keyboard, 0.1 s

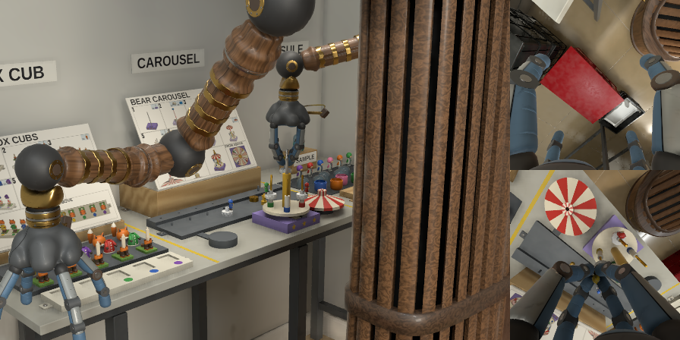R 96 504 2055, -2 100 -1, -73 -2 -68, 12, tips 0 -15 179, 13 0 180, 0 16 179, -14 0 178. L -372 587 1178, 0 100 0, 76 0 65, 195, tips 0 110 179, 110 0 179, 0 -110 179, -110 0 179. Base. Camera 1487, 0 25 97, 100 0 0

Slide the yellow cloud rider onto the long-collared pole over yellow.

R> f1 x12
